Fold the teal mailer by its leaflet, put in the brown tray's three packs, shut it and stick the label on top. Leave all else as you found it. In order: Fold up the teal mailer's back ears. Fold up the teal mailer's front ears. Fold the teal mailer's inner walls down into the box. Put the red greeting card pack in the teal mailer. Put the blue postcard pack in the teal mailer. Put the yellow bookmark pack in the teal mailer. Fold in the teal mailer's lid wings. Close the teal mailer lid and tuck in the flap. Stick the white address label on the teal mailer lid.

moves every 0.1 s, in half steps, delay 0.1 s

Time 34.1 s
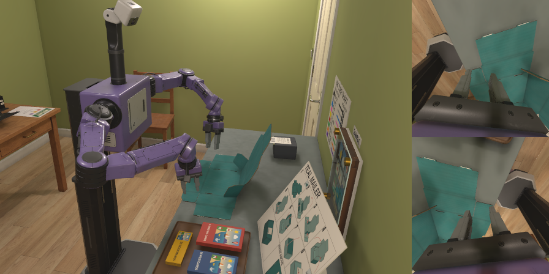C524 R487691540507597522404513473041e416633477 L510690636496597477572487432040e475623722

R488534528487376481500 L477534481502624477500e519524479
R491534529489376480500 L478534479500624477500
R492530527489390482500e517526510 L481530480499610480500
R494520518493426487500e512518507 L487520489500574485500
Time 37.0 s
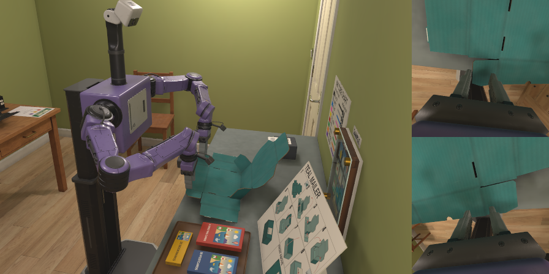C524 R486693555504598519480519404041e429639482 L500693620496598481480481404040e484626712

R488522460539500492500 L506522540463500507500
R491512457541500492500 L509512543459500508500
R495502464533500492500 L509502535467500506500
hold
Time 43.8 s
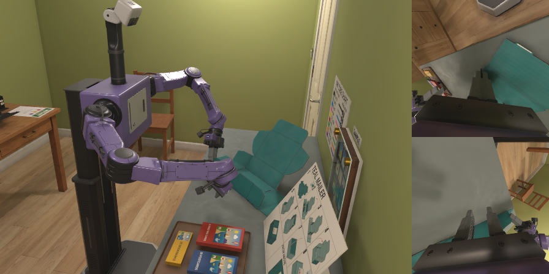C524 R511690539490578561428452550030e436633484 L509698611491582444571545554002e484620713

R558466469479436439500e522500513 L491498496528516439500
R563476472479436439500e520500514 L490498494530514441500
R566486475480436439500 L490500494532512440500
R569492478480436439500 L490500492532508440500
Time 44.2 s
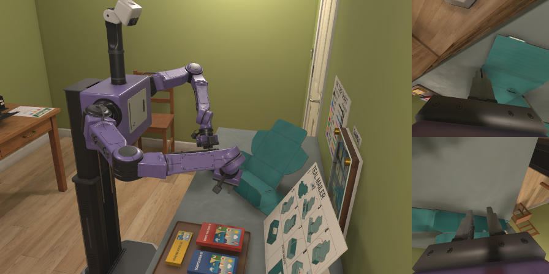C524 R521685534498587550404485522030e440632487 L508698611516589458585509551002e486614710

R569494480480436439500 L490500492532508440500
R569498480480436439500 L490502492535508442500
R569498480480436439500 L492502492533508444500
R571498478480436439500e507522513 L494500491523506459500
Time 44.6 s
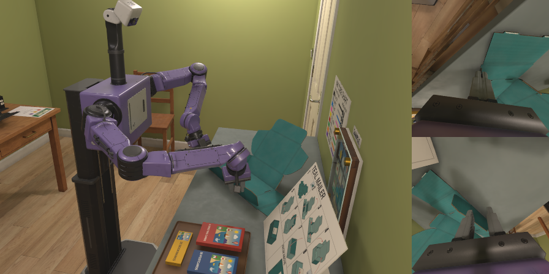C524 R534684530513590541405523480030e444634490 L506698610547585475583467544002e494611695

R567498479481440443500e507524513 L497500495513504476500
R548498486485458458500
R527500493492478475500
R510500499
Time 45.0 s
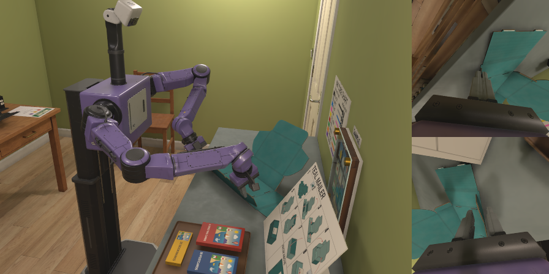C524 R542684528525589539421542455030e446636491 L505698609555581479580456541002e496611690

R502502500499498496500
hold
hold
hold
R505520511500500500496
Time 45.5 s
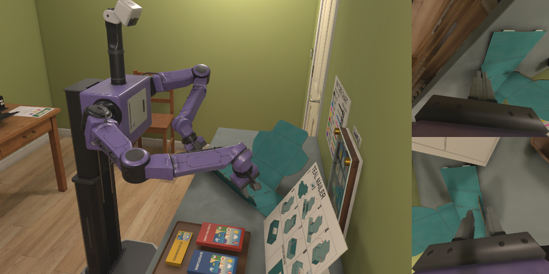C524 R543684527527588539424544453030e445637491 L505698609555581479580456541002e496612690

R509540520
R514556530498498499500
R516560529
R514562531498498499500
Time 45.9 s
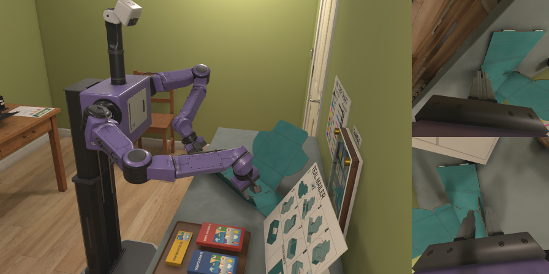C524 R544689530527588539424544453026e447639493 L505698609555581479580456541002e496612690

R514560530498498499500e517528527
R510544522
hold
R501508504
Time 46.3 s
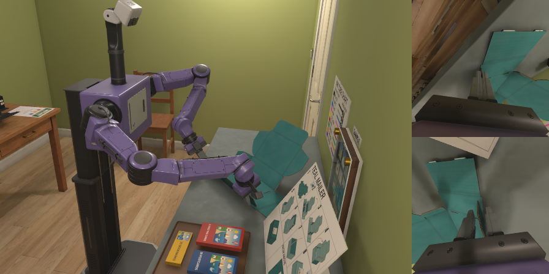C524 R546698535527589538425544451026e450642497 L505698609555581479580456541002e496611690

hold
hold
R500500500500500500474
hold
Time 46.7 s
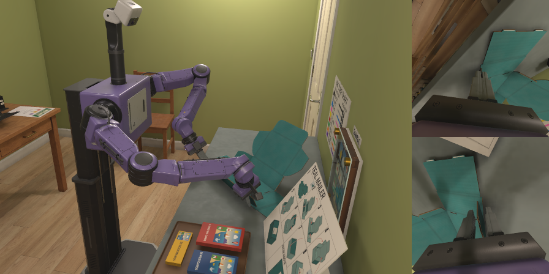C524 R546699535527589538425544451023e450643497 L505698609555581479580456541002e496611690

hold
hold
R494500501498500500500 L496500501499500502500
R473498509496502507500 L480498511496502509500
R448498515492506517500 L463498524492506517500
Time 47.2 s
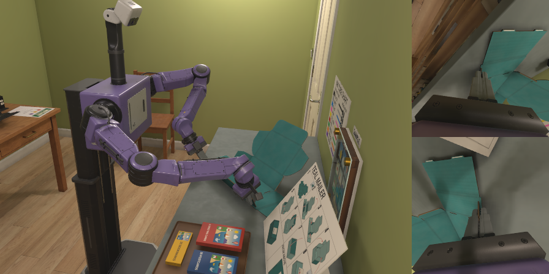C524 R546699535527589538425544451007e450643497 L505698609555581479580457541002e496611690

R427498521489510521500 L453496535489510521500
R416498519487516524500e474484471 L456496540489514523500
R411498516490520525500e470488470 L467496541490520525500
R412500512490524525500 L477498541492524525500
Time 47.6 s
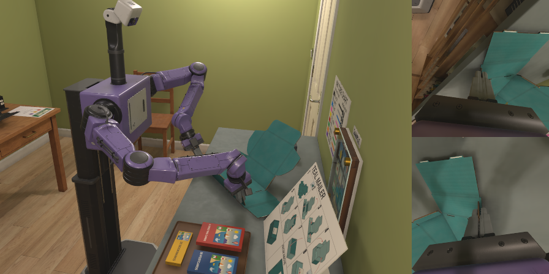C524 R535699538519593531418532453007e446640493 L498698614544585471587468538002e492611700

R412500510492528525500 L489498540492528525500
R412500510493530522500 L497498538493530522500
R412498510496534517500 L509498535496532517500e446496557
R412498510499536511500 L517498533499536511500e456496540
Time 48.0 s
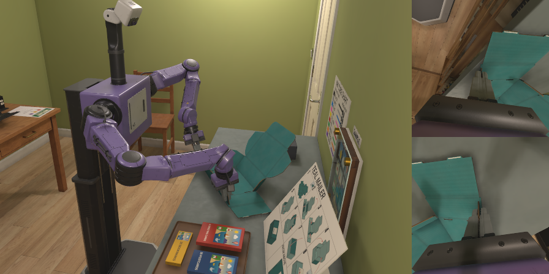C524 R521699540511596524408519466007e441638489 L497698621527588461595482525002e481610715

R416500509501538506500 L528500528501538504500
R420502510500538502500 L537500524500540502500
R427500512502538501500e448494474 L548500519502540500500
R436500514502540501500e456496480 L557500514502540500500
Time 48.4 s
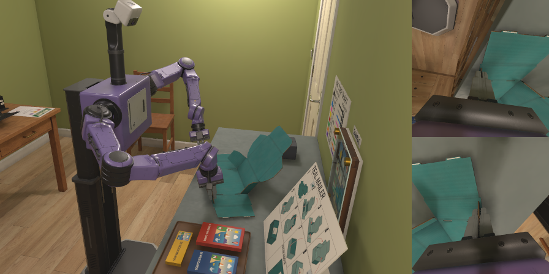C524 R507699541513597521402516487007e433635483 L501697625515589456599485503002e475609721

R441500521502540501500e463498485 L566500514502540500500
R449500527502538501500 L566500514502538500500
R463500524502526500500 L548500511500528500500
R481500515502514500500
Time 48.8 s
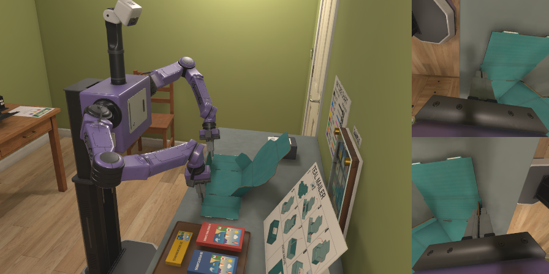C524 R498699545517597517402516509007e426634480 L511697628505588454597484482002e476608720

L509500502
hold
hold
hold
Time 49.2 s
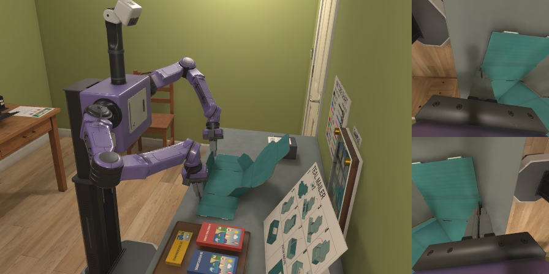C524 R496699546518597517402516513007e426634480 L513697628503588453596484477002e477608719

L500502500502500500514
hold
hold
hold
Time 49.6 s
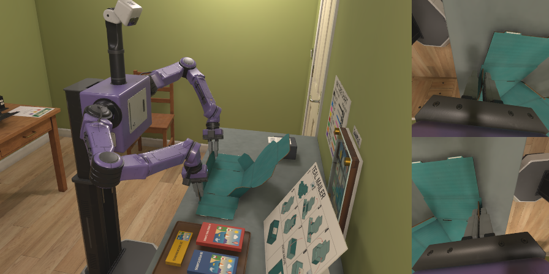C524 R496699546518597517402516513007e426634480 L513698628504589454596484477016e477608719

L500504492494500501500
L498512476487504505500
L497520462479506507500
L496526453475510508500
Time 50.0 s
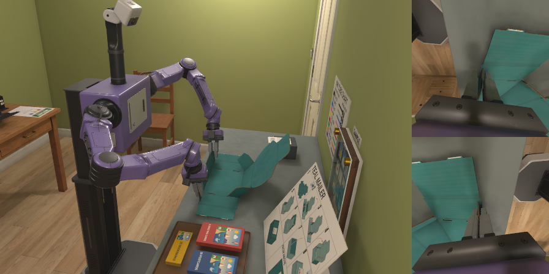C524 R496699546518597517402516513007e426634480 L513699626502587451596485477016e477609719

R500500500500500502510 L497522457477508508493
R500500500500500500503
hold
hold
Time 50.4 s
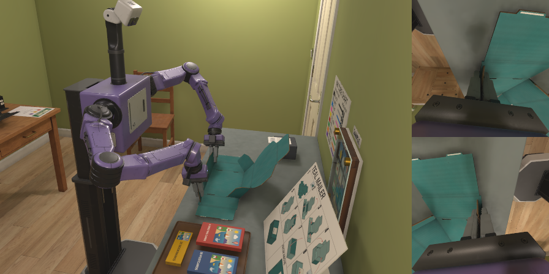C524 R496699546518597517402516513009e426634480 L512702620496581441596486474009e480614716

R499504502516500504500 L500502498499500504500
R502510508542500510500 L500502498500498515500
R505516511568502516500 L501502498500498523500
R508518515581504517500e464528495 L501500498499496529500
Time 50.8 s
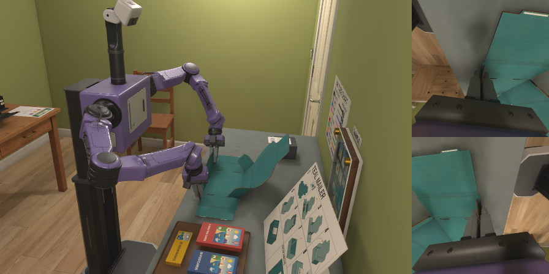C524 R496700547515595529402511514009e424634479 L512702620493580441596490475009e481615716

R509512512580514523500 L501500496496490540500
R509504510569526536500 L501498496491478556500
R508496506554538552500 L500496494490466568500
R508492506542544561500 L500494494494458574500
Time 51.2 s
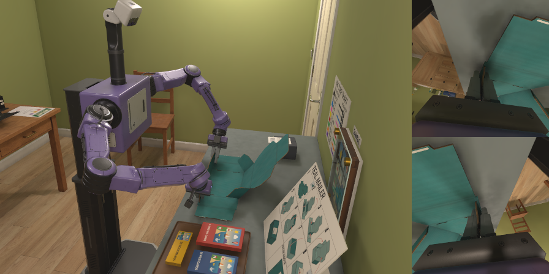C524 R497702549506576564403488523009e420639479 L512702619479575438598512482009e483618714

R507490504531550566500 L502492493500452574500
R508490506522554569500 L504490493508446572500
R510492506513556569500e514500505 L506490492515444568500
R512492505505556569500e516496504 L510492491523444566500
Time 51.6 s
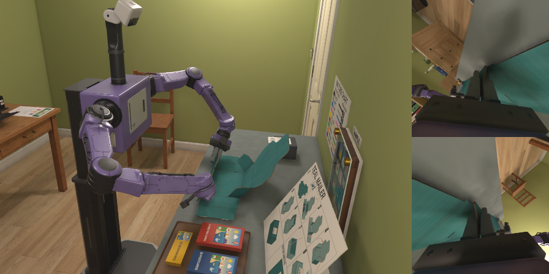C524 R498700550500565576425449543010e423640480 L513700618468565431586551508010e485620712

R516494504499554570500e520492505 L514494490531444564500
R517494504493552572500e529486507 L515496488537446563500
R516496504490544560500e531486509 L512496491534456551500
R509498502491528539500 L509498494523472533500
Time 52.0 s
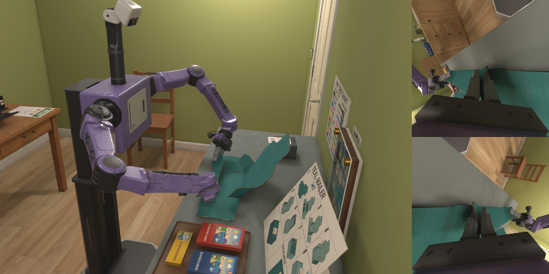C524 R501699550497565576466428560011e427639481 L515699617466565432556572541011e488616707

hold
hold
hold
R502500500
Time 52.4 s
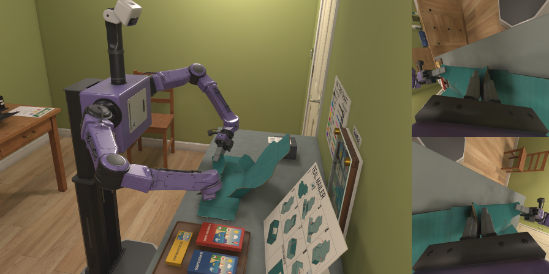C524 R501699551495567574480427565011e429637482 L515699616465566434544574551011e490613704

hold
R500500500501498496500 L500500500497502497500e494506510
R498500499506484474500 L499502502484516479500e489522521
R493502496510468450500 L500504506471534458500
R488504493507448436500 L496506509467552444500
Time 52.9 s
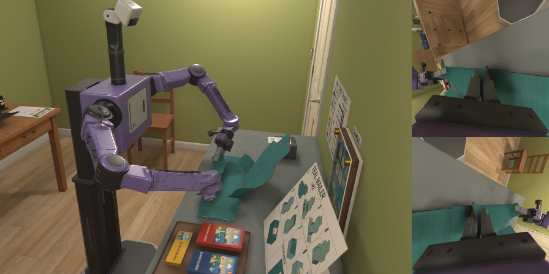C524 R502699551497566575472427562010e429638481 L515699616466565433551573545010e489615705

R485508489498436435500 L495508514476566438500
R485510489481430441500 L493512514493572438500
R487514489466428449500e516498506 L494514516509572438500
R489514488451430455500 L495514514526568438500
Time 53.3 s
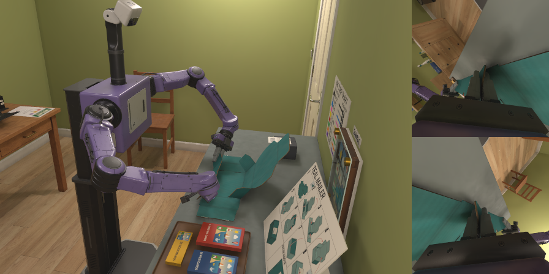C524 R499700549495569572429447546009e426639481 L514700618465569437584553512009e488618708

R493514487440436457500 L496514516538564437500
R494512485428448458500 L500512516549554432500e515416447
R498508484421456458500 L502508516554544429500
R501504487440472468500 L505504511542530444500
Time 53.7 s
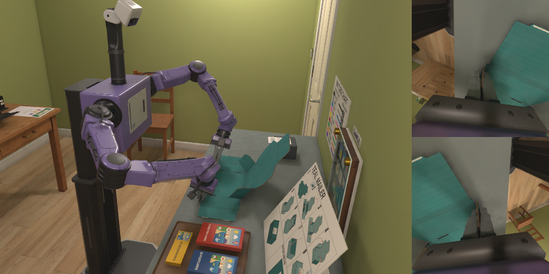C524 R498703547493591542406480529009e430637482 L514703621476591465597520487008e490609702

R502500491464484480500
L503500503
R500500500
hold
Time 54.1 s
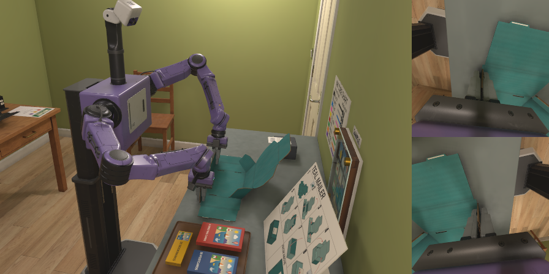C524 R498703545501598522403497522009e432634482 L514703622492598480598504479008e491599694

hold
R503500495477486491500 L505500503516516483500
R510498489457468484500 L511500503532532465500
R520498489445446479500 L523498500541554457500
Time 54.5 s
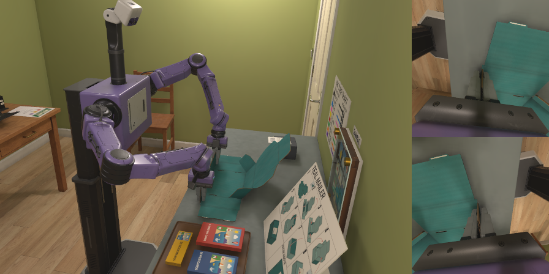C524 R498703545503599516402500519009e433633483 L515703622495599484597501475008e491598693

R529496491448430480500e551496528 L529496493541570459500e508462407
R536496497455418487500e544502528 L535494485535582468500
R541494506463408493500e540508529 L535494477530592478500
R543494514472404497500e531508523 L534494471521596486500
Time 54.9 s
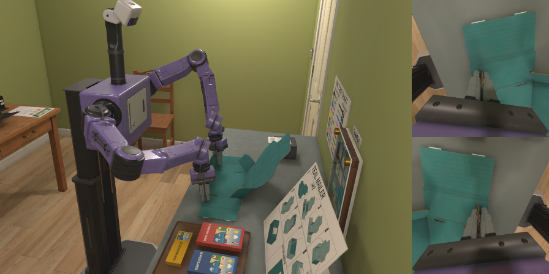C524 R502703544512599491403510478009e440632487 L519703621515599503579490439008e493591679

R541496523481400499500e523508519 L528496464515600492500
R536496530488400501500e518508516 L523496459511600495500
R533496533488400503500e516510515 L513498455510600498500
R528496538488400503500e516510515 L509498454510600498500
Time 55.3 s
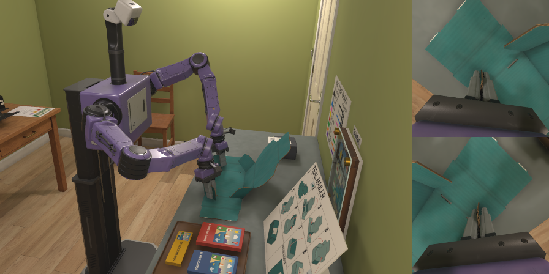C524 R509702547518598489430505429009e445633490 L524702615521598502534495406008e495594676

R523498542490398502500e514510513 L503498454510600498500
R518500545490398501500e511510512 L498500453509602496500
R513500542490404501500e512512514 L493500456509596496500
R506500532492432500500 L492500469506570499500
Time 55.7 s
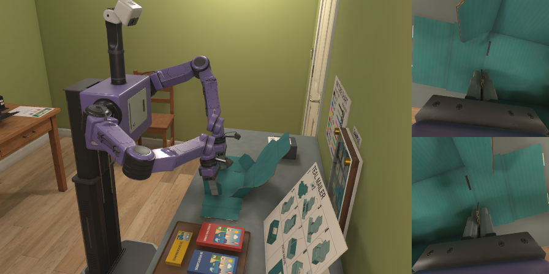C524 R513702554522597495479500402009e447635493 L525702608522597495478500403008e496598676

R502500516496466501500 L494500485502534500500
R499498494501516498500 L502498508497484497500
R494496475506554492500 L506496525490446494500
R489496464509580487500e479494481 L505494536486420493500e489472505
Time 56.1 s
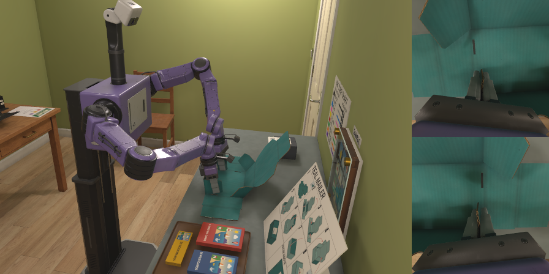C524 R513702556523597496489498401009e448635493 L524702606523597493467501405008e496599676

R484494461512590483500e474496478 L501494543483410492500e487468507
R480494462514592482500e472498478 L497494544481408490500e487470507
R479494464512588481521e474496480 L494496543483412488522e488472503
R483496473509564485500 L495496530487436491500
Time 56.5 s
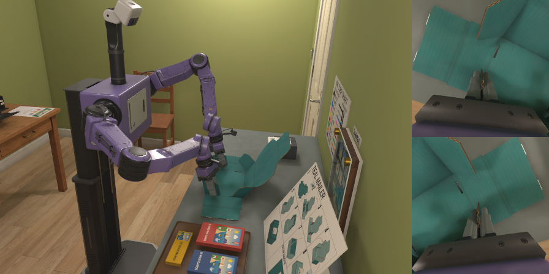C524 R511701550528595491448507415012e445635490 L524701612529595496511493401008e495595677

hold
R497500495 L500498506498486499500
hold
hold
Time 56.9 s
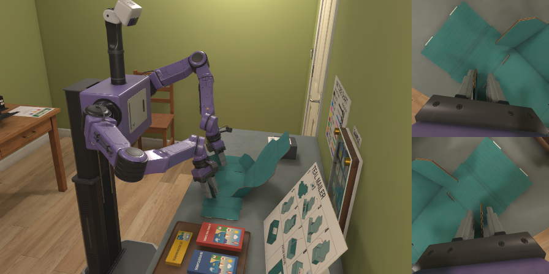C524 R509701547531594487431512428030e442635488 L524701615533594499532488406030e494593677

R498492500 L498494500
R485456506 L485458500
R473418509502504501510e493464489 L472420503498496500510
R469406500509522504500e488458486 L472406513493478506500
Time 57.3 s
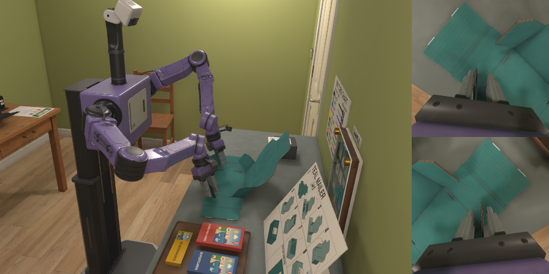C524 R508697548531594487431512428031e442634488 L523698615533594499532488406033e493592678

R473420484518544508500e481460482 L482418525487456514500
R483448465530572511500e472470478 L502448539477428522500
R496474450539592515500e463478474 L518472547470408530500
R501488440545606515500e454488472 L526488555465394534500
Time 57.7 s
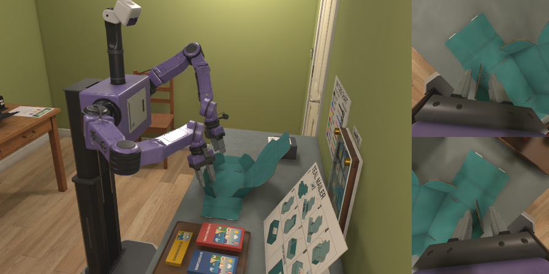C524 R504685545524597490415516450040e439627485 L520685620526597499556484419040e487584685

R502492435547612515500e450494473 L529494557464388536500
R500494436547612515500 L527494559465388534500
R500496436545612515500 L529496557467388533500e479522563
R506506441539614517500 L529506550472386530500e486516543
